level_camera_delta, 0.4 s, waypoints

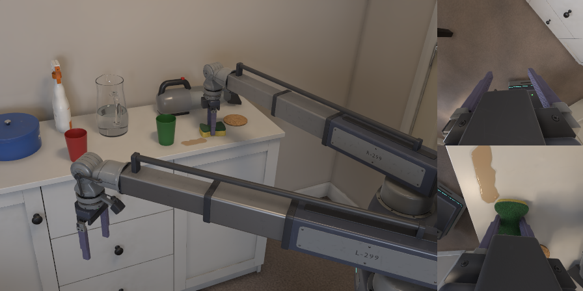R 12 850 1565, 0 100 0, -26 0 96, 40. L -281 850 906, 0 100 0, 34 0 94, 80. Camera 869, 2 51 86, 100 -5 0

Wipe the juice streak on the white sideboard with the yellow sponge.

R498501481500494500496 L499501501
